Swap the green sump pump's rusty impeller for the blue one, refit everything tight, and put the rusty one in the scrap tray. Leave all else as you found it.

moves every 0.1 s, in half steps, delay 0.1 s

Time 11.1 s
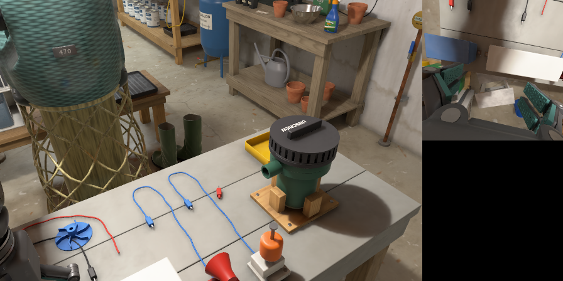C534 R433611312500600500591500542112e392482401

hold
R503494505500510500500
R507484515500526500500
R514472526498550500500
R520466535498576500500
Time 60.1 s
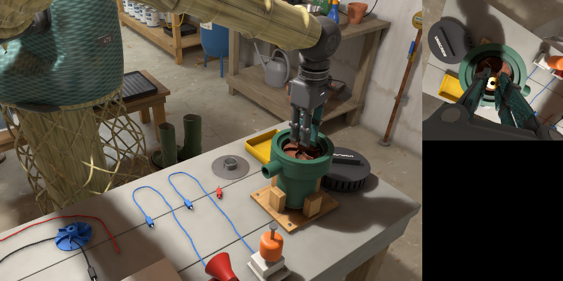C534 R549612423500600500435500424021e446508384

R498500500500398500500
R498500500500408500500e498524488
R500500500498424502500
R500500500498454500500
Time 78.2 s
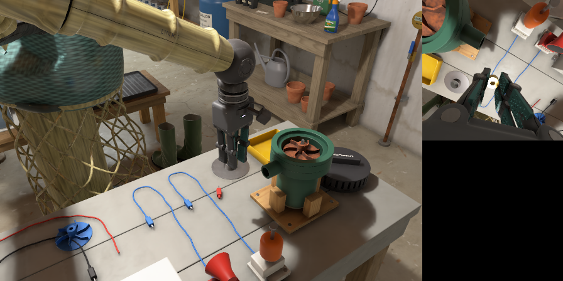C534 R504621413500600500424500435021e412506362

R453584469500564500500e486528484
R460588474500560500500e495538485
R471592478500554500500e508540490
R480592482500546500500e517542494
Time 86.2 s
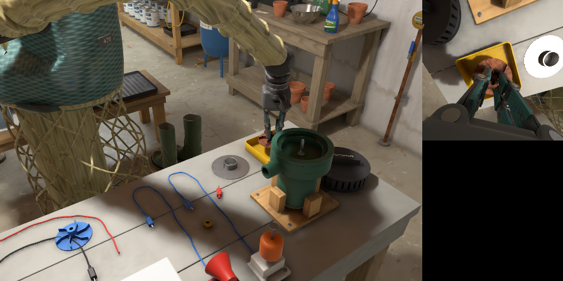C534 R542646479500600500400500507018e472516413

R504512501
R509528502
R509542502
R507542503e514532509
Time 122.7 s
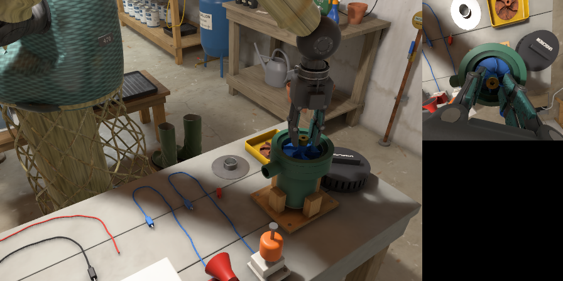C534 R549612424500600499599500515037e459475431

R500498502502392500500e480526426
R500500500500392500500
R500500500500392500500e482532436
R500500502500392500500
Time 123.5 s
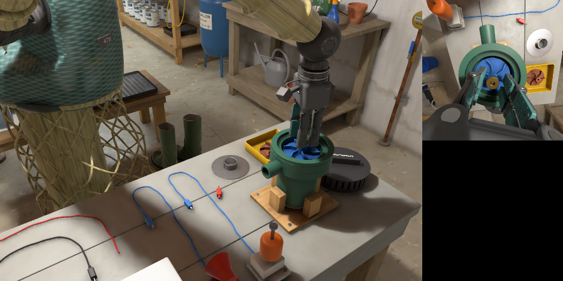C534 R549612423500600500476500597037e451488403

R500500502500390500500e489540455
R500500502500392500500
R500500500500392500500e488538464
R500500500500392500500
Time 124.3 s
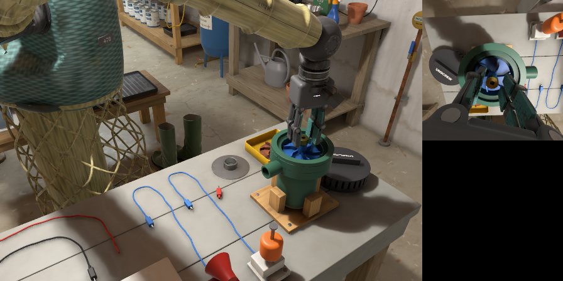C534 R549612423500600500405500468037e447504387

R500500500500396500500e493532479
R500500502500396500500
R500500500500396500500e494528483
R500500502500396500500e492534479
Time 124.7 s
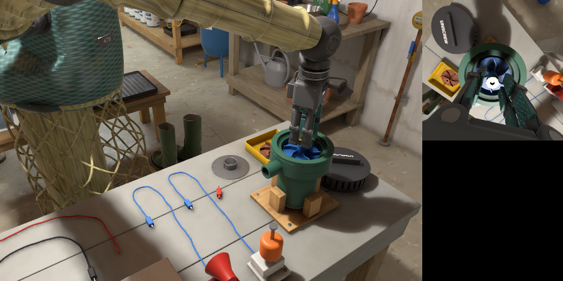C534 R549612423500600500457500410037e446511383

R500500502500408500500e490550473
R500500500500428500500e493548477
R500500498500454500500
R500500502500480500500
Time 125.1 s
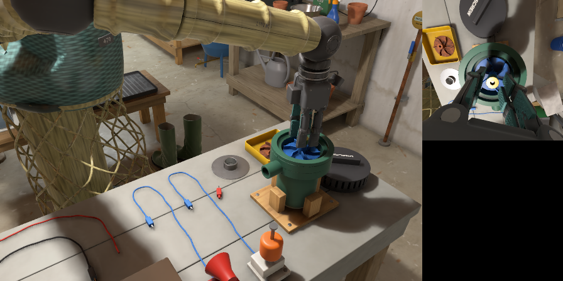C534 R549612423500600500514500401037e444520378

hold
hold
R500500500500500500463
hold
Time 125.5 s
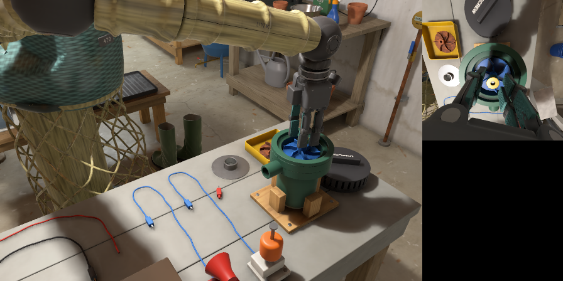C534 R549612423500600500523500403037e444520378

hold
hold
R500498500500518500500
R500498500500546500500
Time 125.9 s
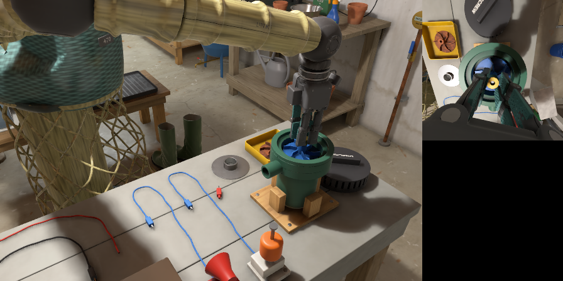C534 R549612423500600500521500402021e444520378

R498500502500574500500e504460518
R498500502500592500500e511422541
R500498500500600500500
R500498500498604500500
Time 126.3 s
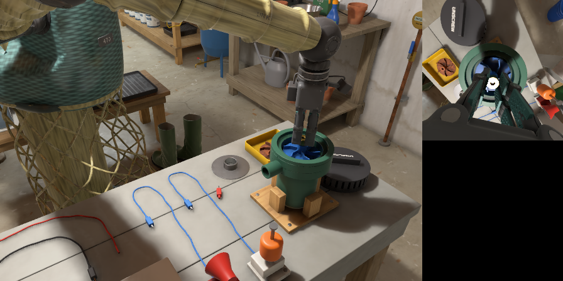C534 R549612423500600501463501407021e445511382

R500498500498604500500
R500498500500604500500e507466525
R500498500500604500500
R500498500500606500500
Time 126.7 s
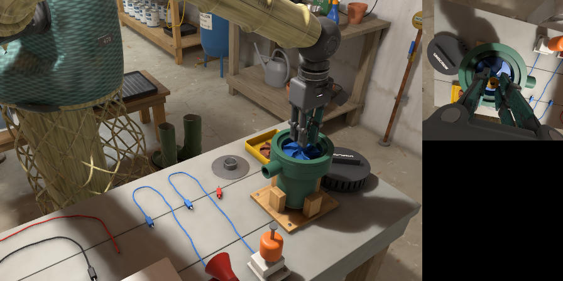C534 R549612423500600501412501453021e447502388

R500498500500610500500e509464533
R500500500500610500500
R500500500500608502500
R500500500498608502500e513464544
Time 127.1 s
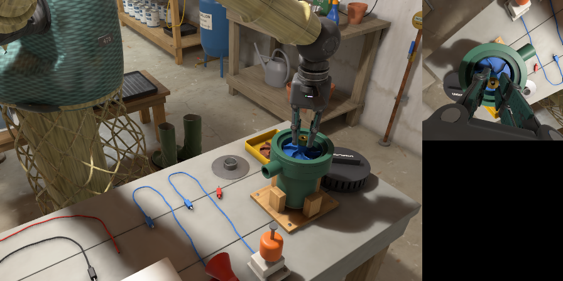C534 R549612423501600501409500542021e449494396

R500500500498610502500
R498500500500610500500
R498500500500608500500e515464554
R500500500498608502500
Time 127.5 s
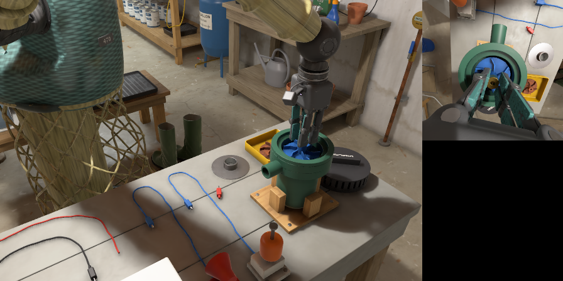C534 R549612423501600501471499596021e452486406

R500500500498608502500e519470561
R500500500498610500500
R498500500500610500500
R498500500500608500500
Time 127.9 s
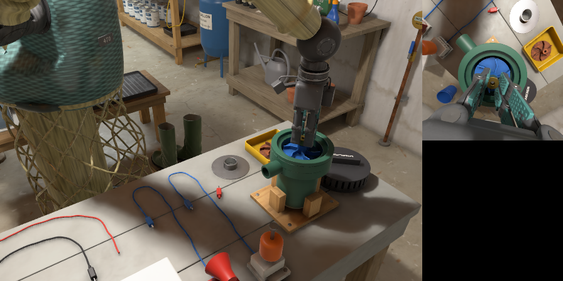C534 R549612423500600501551499586021e456479419

R500500500498606500500e518482568
R500500500498600502500
R500500500498594502500e516490556
R500500500498596500500
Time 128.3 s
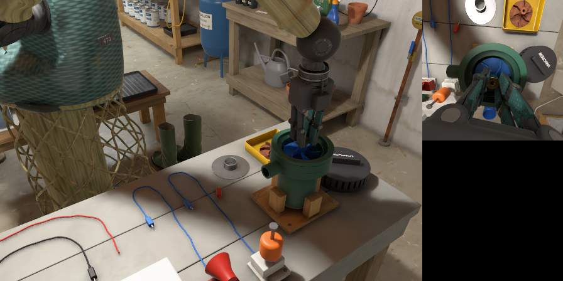C534 R549613423500600501597500524021e460475433

R498500500498604500500e518494566
R498500500498608500500
R498500500500608500500
R498500500500608500500
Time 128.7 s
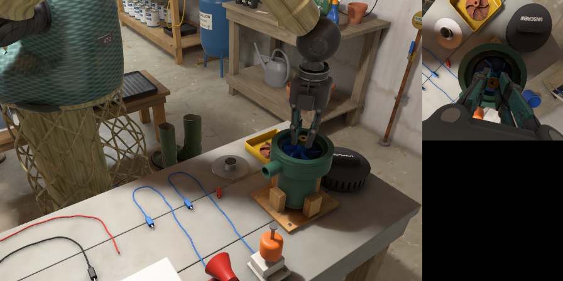C534 R549613423500600501585500447021e463474446

R500500500498608500500e522508573
R500500500498596502500e513508544
R500500500500580502500e508506529
R498500500500550500500
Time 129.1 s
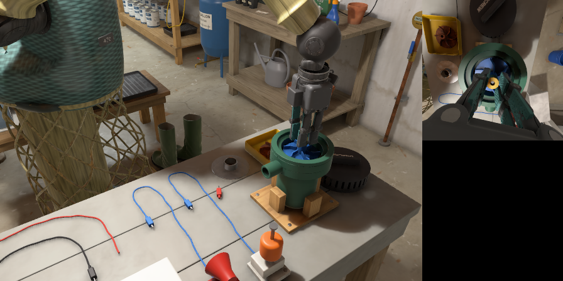C534 R549613423500600500525500403021e467475459

hold
hold
R500500500500500500516
hold
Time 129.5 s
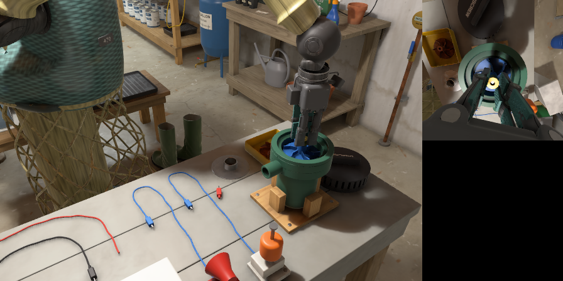C534 R549613423500600501510501401021e467475462

hold
hold
R498500500498498500500
R498500500498468500500
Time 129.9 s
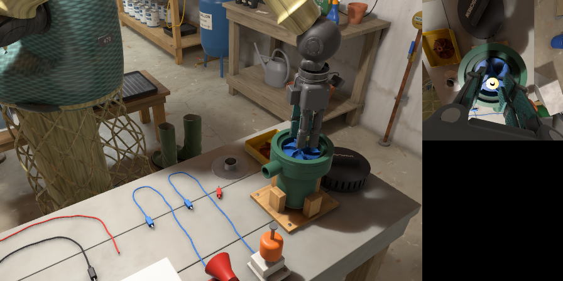C534 R549613423500600500510500401037e468476462

R500498502500432500500e485492450
R500498500500408500500
R500500498500396500500
R500500500500392500500
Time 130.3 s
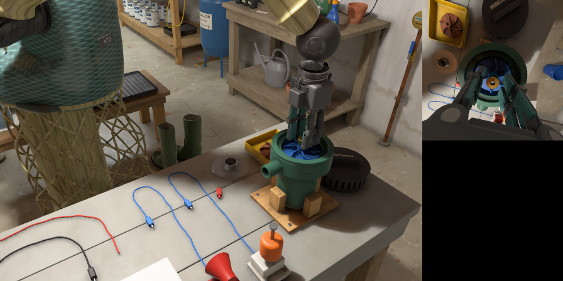C534 R549613423500600500552500415037e465474454

R500498502500392500500e479502421
R500498500500390502500
R500500498500392502500
R500500500500392500500
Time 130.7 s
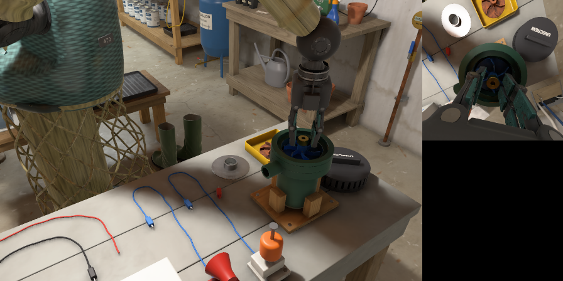C534 R549612424500600500598500482037e461475438

R500500502500392500500e480516425
R500500502500392500500
R500500498502392500500
R498500500500392502500
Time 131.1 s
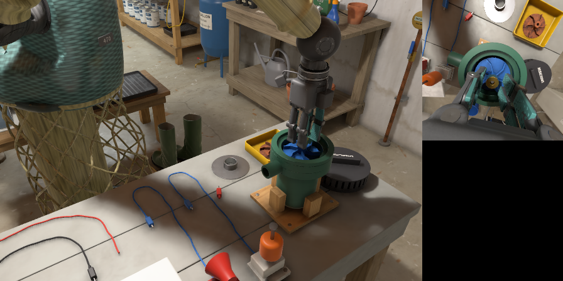C534 R549613423500600500573500569037e457478422

R500498502500392500500e480530437
R500500502500392500500
R500500500500392500500
R500500500500390500500e484538444
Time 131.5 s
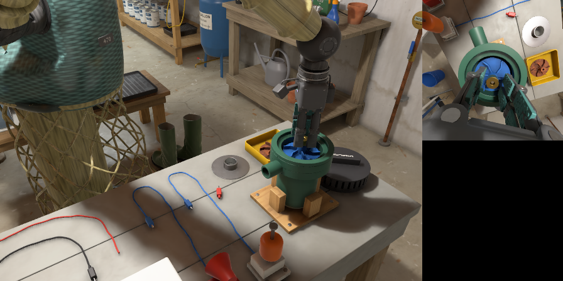C534 R549612423500600500509500600037e453484409

R498500500500392500500
R498500500500392500500
R500500502500392500500e489540455
R500500502500390500500
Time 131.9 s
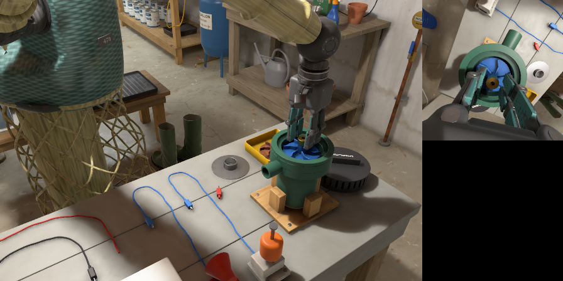C534 R549612423500600500425500566037e450492398

R500500500500390500500
R498500500500394500500e491538467
R500500502500396500500
R500502500500396500500
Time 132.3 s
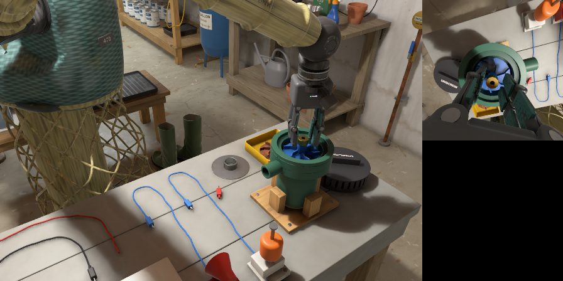C534 R549612423500600500401500489037e447501390

R500500500500396500500e493534475
R498500502500396500500
R500500500500396500500e493532479
R500500502500396500500
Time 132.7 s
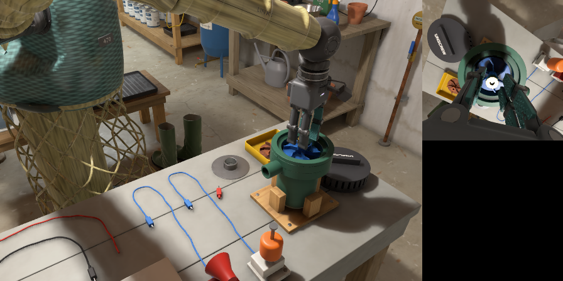C534 R549612423500600500438500421037e446508384

R500500502500396500500e494528483
R500500502500406500500e492550473
R500500500500426500500e492554473
R500502498500452500500
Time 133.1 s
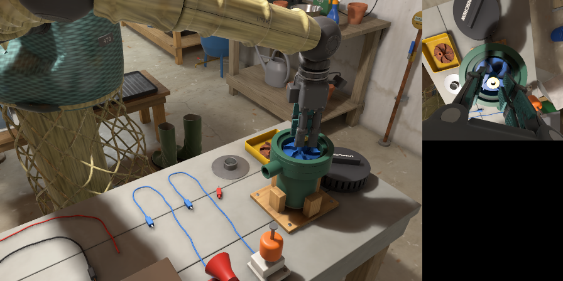C534 R549612424500600500501500400037e445516380

R500500500500478500500
hold
hold
R500500500500500500463
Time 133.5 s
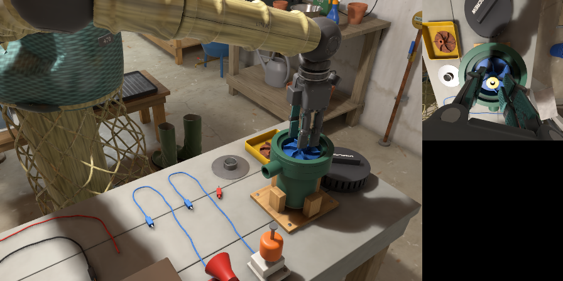C534 R549612423500600500523500403037e444519378

hold
hold
hold
hold
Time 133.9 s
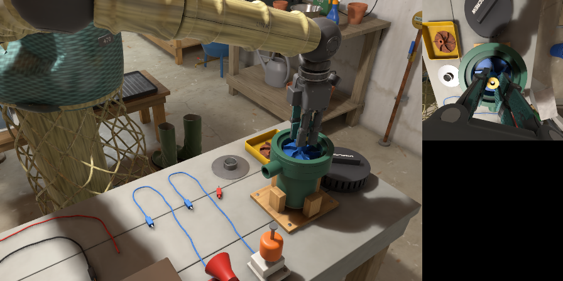C534 R549613423500600500523500403022e444519378

hold
R500498500500514500500
R500498500500544500500
R498498500500570500500e501486506
R498498500500590500500
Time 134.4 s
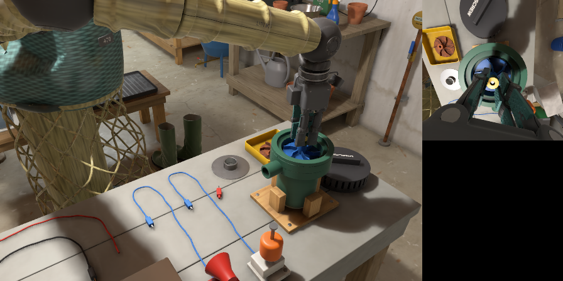C534 R549613423500600500508500400021e444518379

R498498500500600500500e504478511
R500498500500602500500
R500498500500602500500e505476513
R500498500500602500500
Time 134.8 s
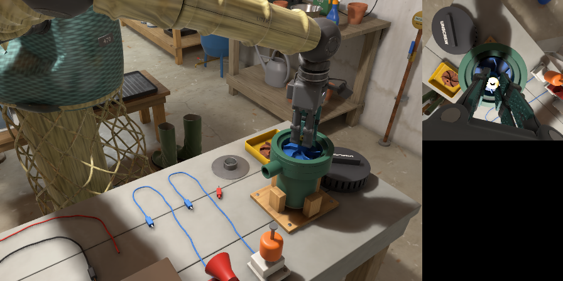C534 R549613423500600500440501420021e445513381

R498498500500602500500e506472517
R498498500500602500500
R498498500500602502500e506472519
R500498500500604502500
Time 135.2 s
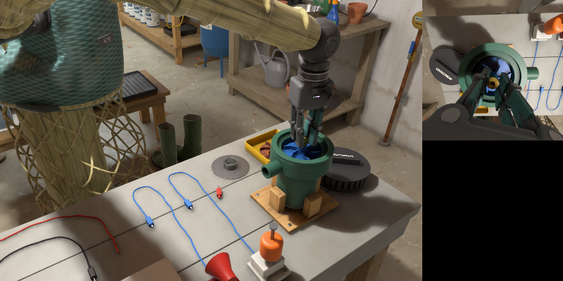C534 R549613423501600500401501486021e446507384

R500498500500606500500e507468525
R498498500498608500500
R498498500498608500500e511466530
R500498500500606502500
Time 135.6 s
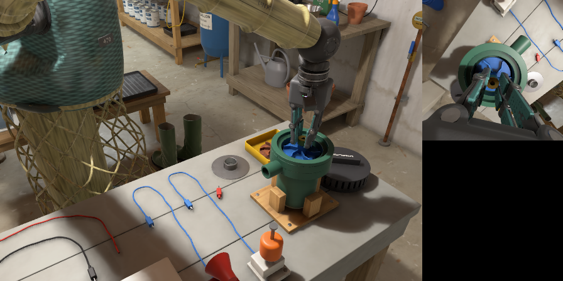C534 R549613423501600500421500562021e447501390

R500500500500606500500
R500500500500606500500e513462540
R500500500500608502500e512466538
R500500500500608502500
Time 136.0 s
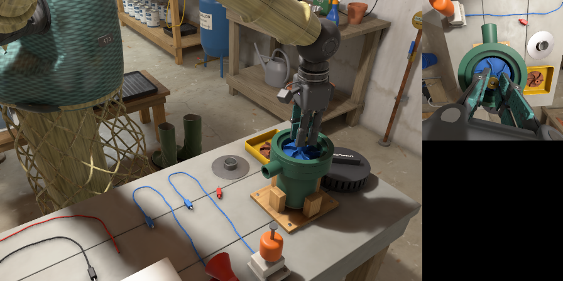C534 R549613423501600501491500600021e450493397

R500500500498606500500e514466548
R500500500498606500500
R500500500500608500500
R500500500500608500500e517466560
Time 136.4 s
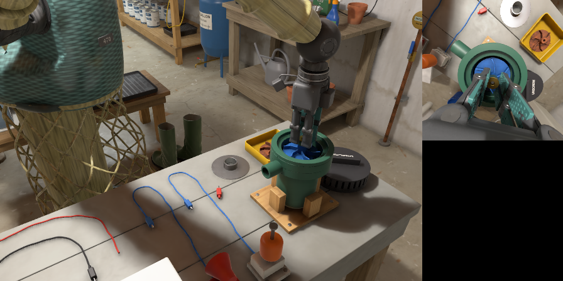C534 R549613423500600500567499574021e453486407

R500500500498606500500
R500500500498606500500e518472564
R500500500500606502500
R500500500500606502500
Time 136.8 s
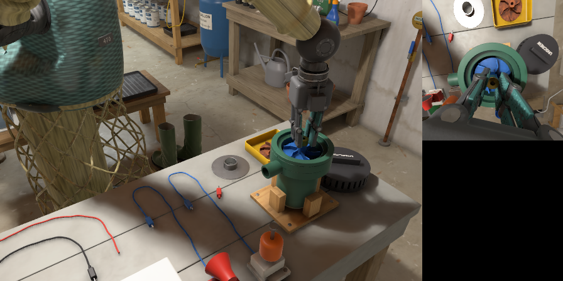C534 R549613423501600500600499502021e456479420

R498500500498604500500e519480572
R500500500498592500500
R500500500498578500500
R500500500498566500500
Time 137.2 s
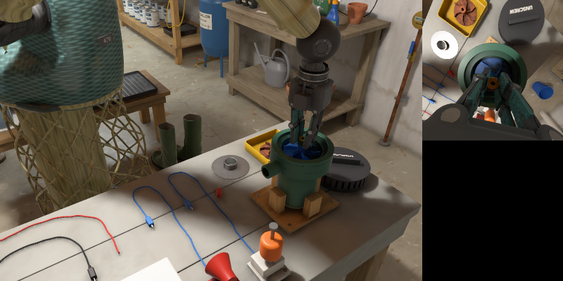C534 R549613423500600501573500432021e460475434

R500500500500558500500
R500500500500550500500e509498531
R500500500498540500500
R500500500498524500500
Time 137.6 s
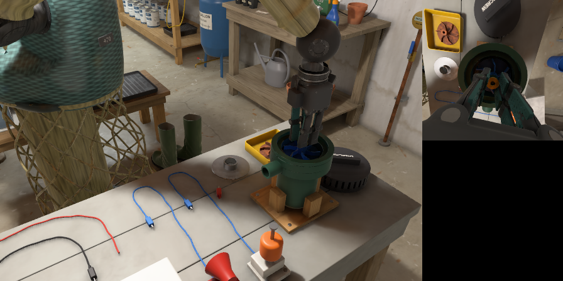C534 R549613423500600501536500407021e463474443

hold
hold
R500500500500502500519
hold
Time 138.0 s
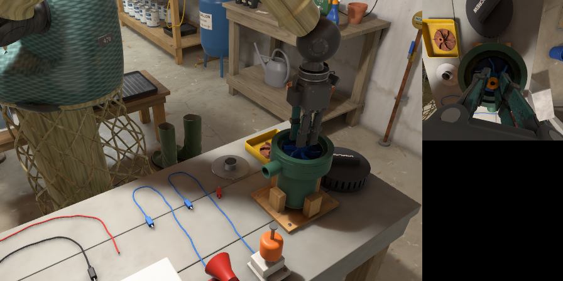C534 R549613423500600500526500403021e463474446

hold
hold
hold
hold
R498484500
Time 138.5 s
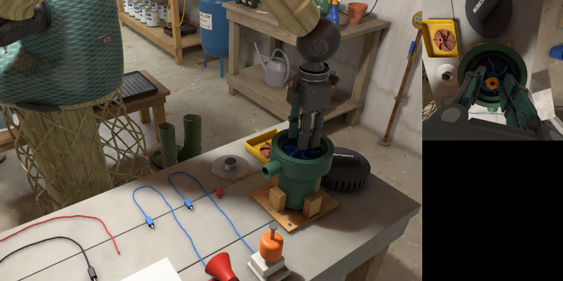C534 R549613423500600500525500403040e463474446

R497468503500498500505
R488456511500492500500
R474454524500486500511e465460501
R454464542500474500500
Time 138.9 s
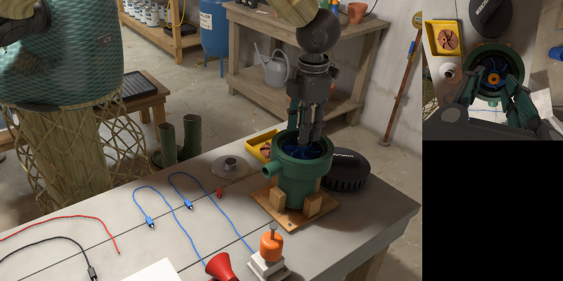C534 R548607424500600500528500404045e461470447

R435484559500460502508
R429500568500450502500
R429514568500444500509e466468493
R430526566500440500500e474480485
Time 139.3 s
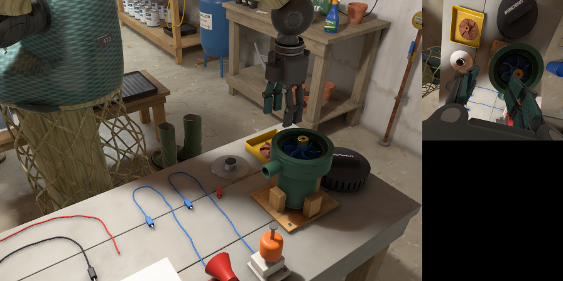C534 R535603436500600500554500416062e452460449

R433536561500438502503
R437548558500436502500
R443560557502436502500
R449570550502436502500
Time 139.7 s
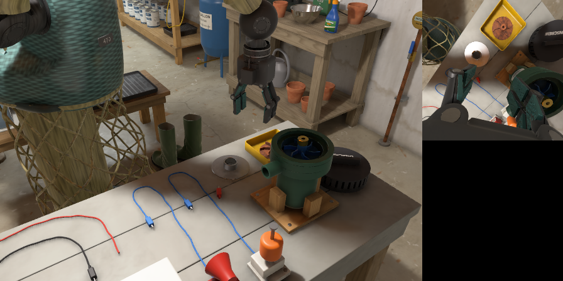C534 R521611450501600499587499450075e448457447

R457578540500438502500e534536487
R466588532500442500500e543548489
R475592526500446500500e550556496
R481590518500456500500
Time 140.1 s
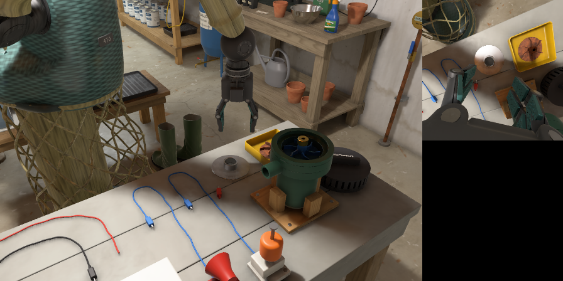C534 R511628459500600500600500495075e455465445

R488582511500464500500
R491562508500476500500
R495538503500486500500
R498518500
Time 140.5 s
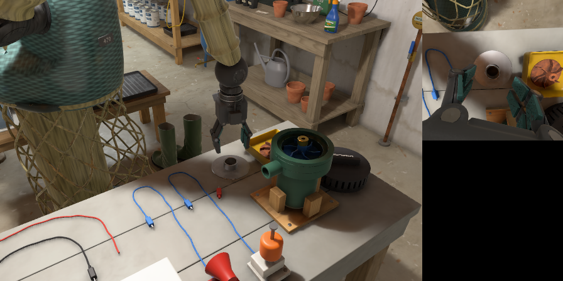C534 R508645462500600500597500522075e465477446

hold
hold
hold
R500518500500500500494
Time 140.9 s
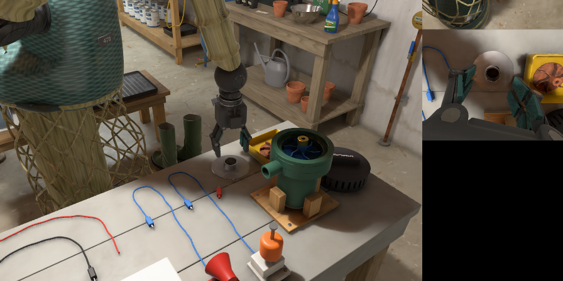C534 R508648462500600500597500526075e467478447

R500538500500500500488
R500550500
R502552500
R500540500
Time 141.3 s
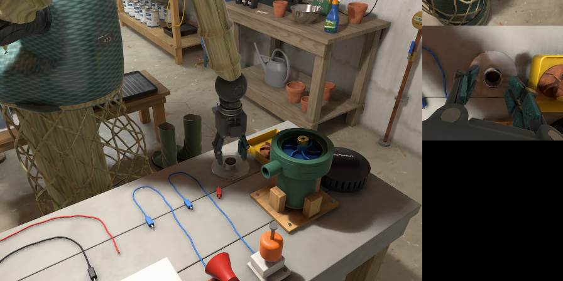C534 R508657462500600500597500526063e471484449

R500522502
R500508500
hold
hold
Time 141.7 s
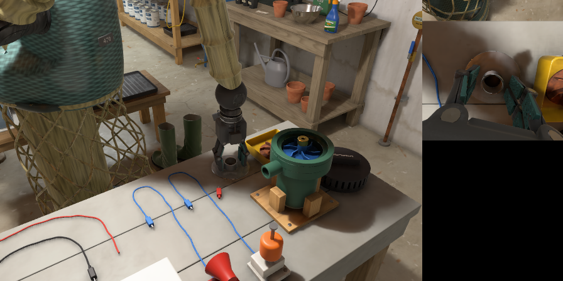C534 R508661462500600500597500526063e474489450

R500500500500500500460
R500500500500500500460
R500500500500500500460
R500500500500500500460
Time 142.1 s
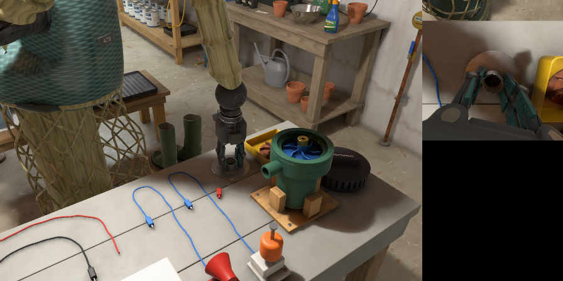C534 R508661462500600500597500526041e474489450

hold
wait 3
R500484500e492488490
R500466500500498500500e480474484
R502438498500488500500e466454473
